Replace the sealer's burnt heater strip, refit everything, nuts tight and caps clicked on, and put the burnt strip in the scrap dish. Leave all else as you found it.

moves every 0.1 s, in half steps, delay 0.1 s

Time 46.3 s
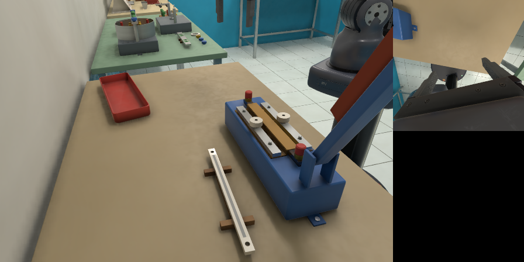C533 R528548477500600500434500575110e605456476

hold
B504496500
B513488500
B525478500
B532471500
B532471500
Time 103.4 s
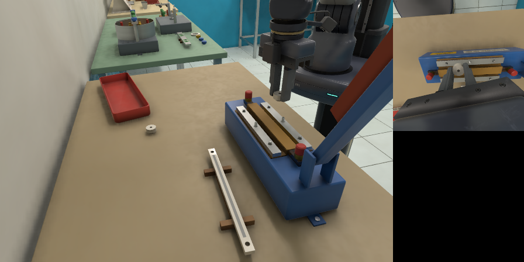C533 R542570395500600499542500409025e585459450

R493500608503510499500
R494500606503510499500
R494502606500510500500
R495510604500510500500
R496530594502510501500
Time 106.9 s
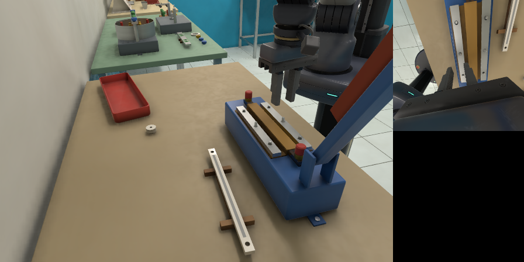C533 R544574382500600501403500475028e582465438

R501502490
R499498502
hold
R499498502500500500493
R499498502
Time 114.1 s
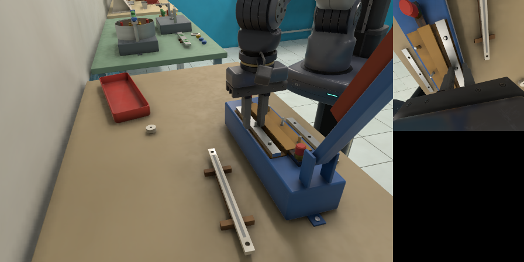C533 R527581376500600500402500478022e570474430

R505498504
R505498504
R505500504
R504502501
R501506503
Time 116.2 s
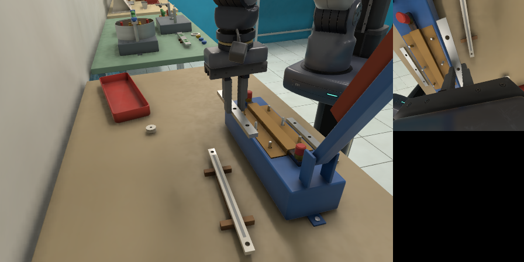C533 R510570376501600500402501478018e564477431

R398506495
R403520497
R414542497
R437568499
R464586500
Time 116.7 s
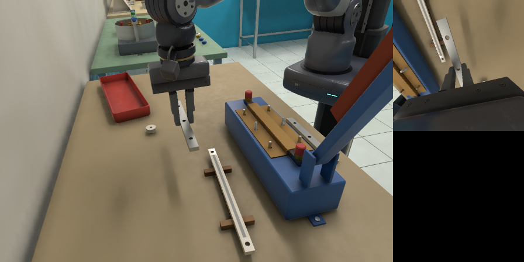C533 R486580375501600501402501478018e548496426

R485590501
R496586501
R502566501
R502540501
R502520501
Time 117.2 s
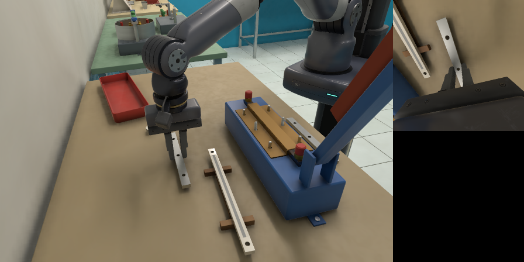C533 R484600375500600501402501478018e543506423

hold
hold
R501502503500500500516
hold
hold
hold
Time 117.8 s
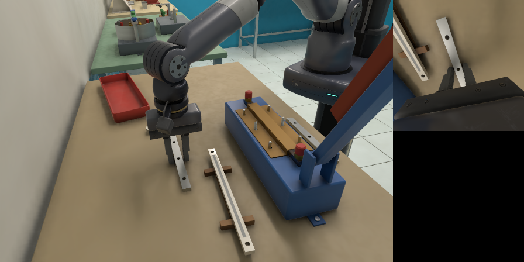C533 R484601375500600501402500478034e543507423

hold
R502498501
R502480501
R502446501
R504416501
R509402503
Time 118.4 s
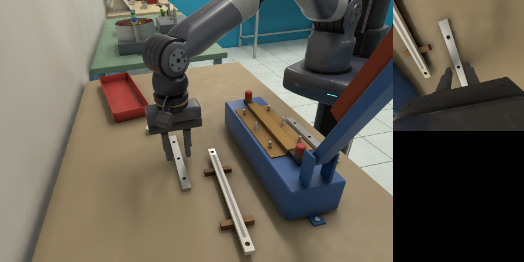C533 R484593375500600500402500478034e545501425

R526404503
R553416506
R578438509
R594466510
R602486511
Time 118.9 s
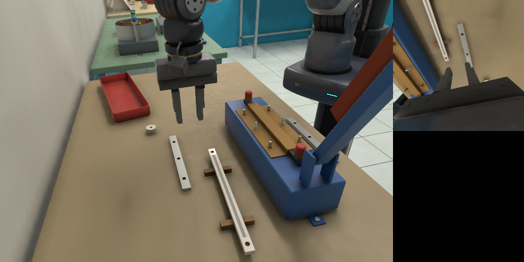C533 R497572376500600500402500478034e558483430

R604496512
R607498511
R605498510
R594502510
R579510509
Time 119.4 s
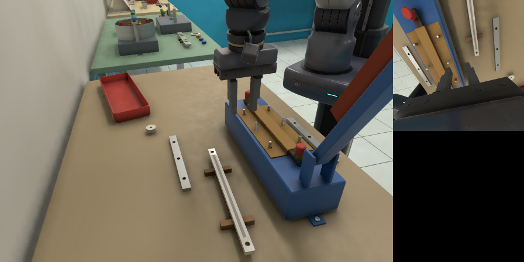C533 R526572378500600500402500478034e574470434

R552512508
R524506504
hold
hold
R499498502
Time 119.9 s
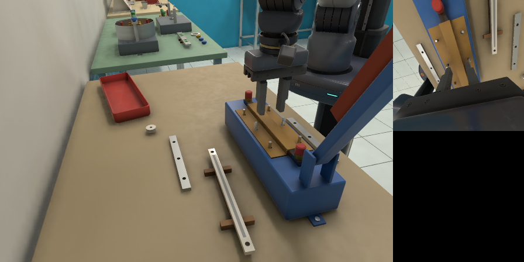C533 R535574378500600500402500478034e577468435

hold
R499508502
R501528503
R501540503
R502538501
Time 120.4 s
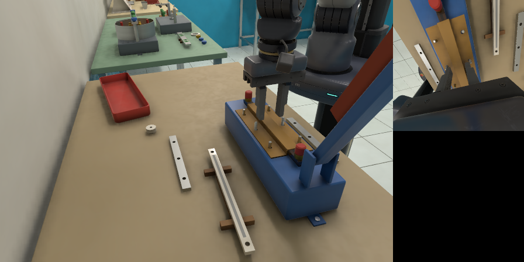C533 R535580379500600501402500478034e576470433

R502526501
R501510503
hold
hold
hold
R501498503498500499487
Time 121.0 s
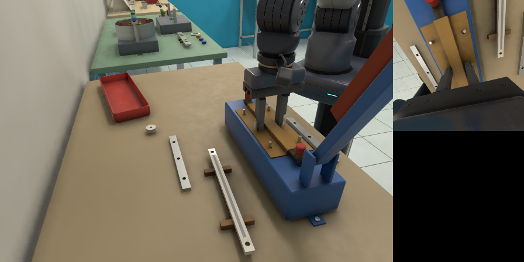C533 R535582379500600500402500478034e575471432

hold
hold
hold
R500480500
R500444500500500500495
R488428517
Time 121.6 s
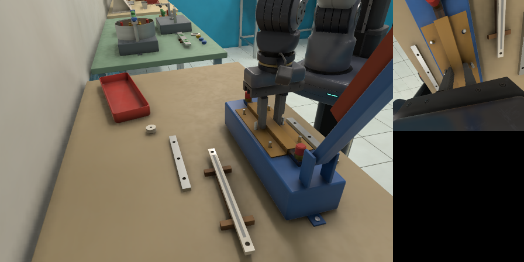C533 R535577378501600500402500478025e576469434

R464438547
R443458569
R433480580
R430496581
R430500583
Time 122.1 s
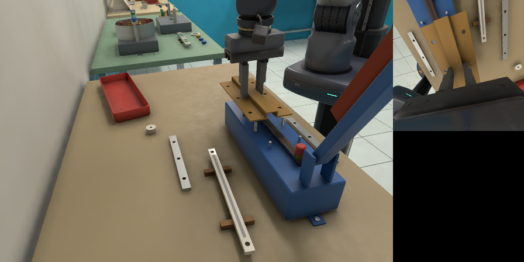C533 R523568394501600500402501478025e574465445

R429500585
R429498585
R430498583
R430500581
R430502581
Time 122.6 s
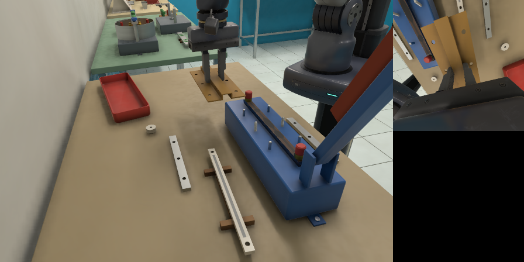C533 R504568417501600500402501478025e565466454

R430504581
R437522575
R444548567
R459574549
R477592528
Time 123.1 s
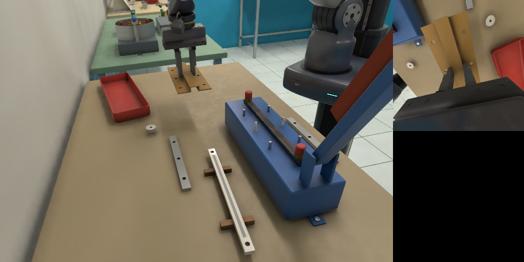C533 R486578438501600500402501478025e553473459

R492596512
R499590504
R502568501499500502500
R502544501
R502520501
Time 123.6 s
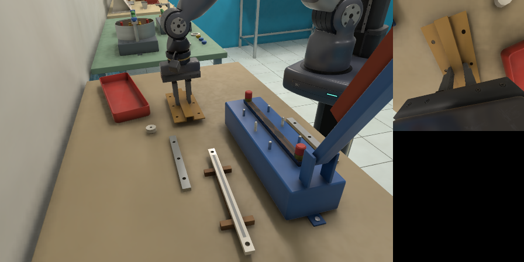C533 R485600439500600500402500478025e543482457

R502506501
hold
hold
R502504501500500500510
R502504501500500500505
hold
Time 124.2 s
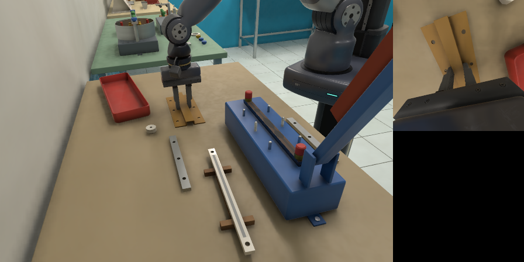C533 R485600439501600500402500478030e542483457

hold
R500478500
R500442500
R504412499
R510396497
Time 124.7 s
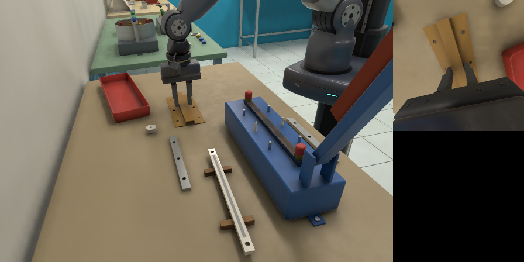C533 R485593439500600500402500478030e547477458

R522398487
R544412471
R566436458
R581464446
R589486441
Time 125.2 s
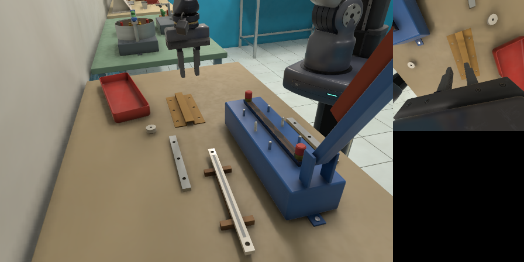C533 R498570430500600500402500478030e564466458

R592496439
R589500441
R592500438
R586502444
R572510454
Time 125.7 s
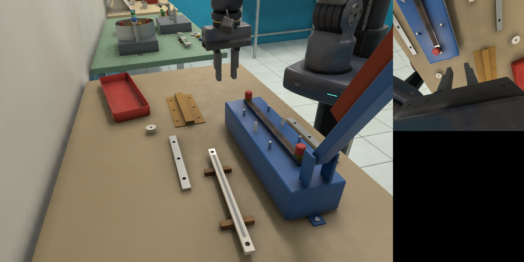C533 R523569413500600500402500478030e577461453

R547512470
R519506488
hold
hold
hold
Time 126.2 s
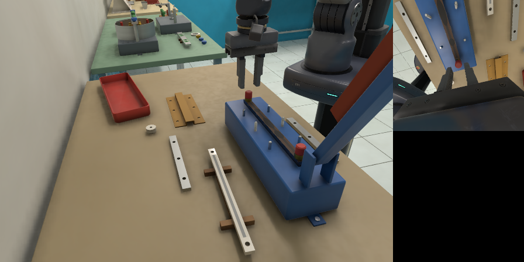C533 R529571408500600500402500478030e579460452

hold
hold
R500500500
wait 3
R502518501
R502538501
R500542500
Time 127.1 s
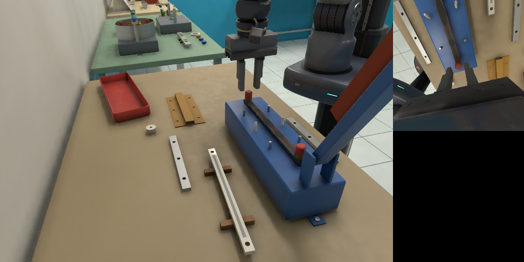C533 R529576408500600500402500478030e577462450

R500534500
R499520502
hold
hold
R502498501
hold
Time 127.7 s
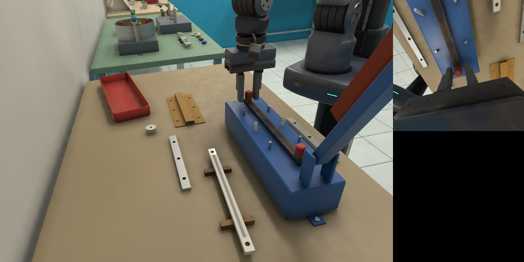C533 R529580408500600500402500478030e575463448

hold
R499498502500500500470
hold
R501500503
hold
hold
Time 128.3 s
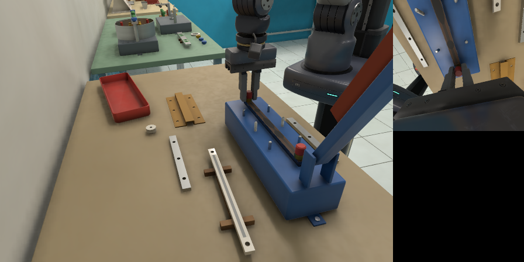C533 R529580408500600500402500478017e575463448

hold
R499482502
R499452502
R494436523
R484458562
R476490589
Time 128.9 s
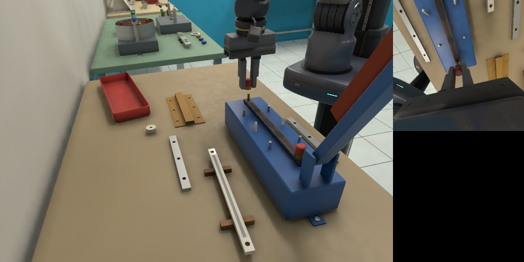C533 R527571414500600500402500478017e579460455

R474506597
R477526587
R480552574
R486574552
R492586529
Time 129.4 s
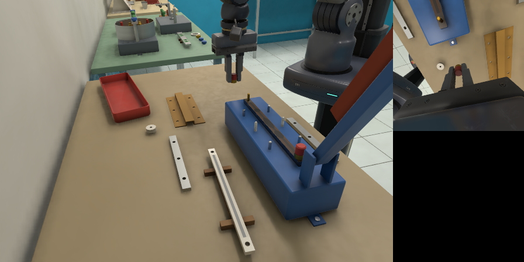C533 R522582435501600499402501478017e573461460

R498586512
R501578504
R500558500
R500538500
R502518501
